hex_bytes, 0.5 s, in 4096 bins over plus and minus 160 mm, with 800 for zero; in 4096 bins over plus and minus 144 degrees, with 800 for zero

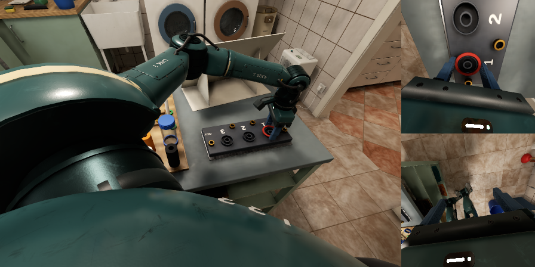R 444 222 -140, 2 100 0, 31 -1 -95, 110. L 259 464 417, -1 100 0, 4 0 100, 57. Base. Head 50 49. Camera 517, 0 76 65, 100 0 0

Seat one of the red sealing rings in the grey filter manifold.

8008008008008008000007E97FF82F800800800814800800800800800
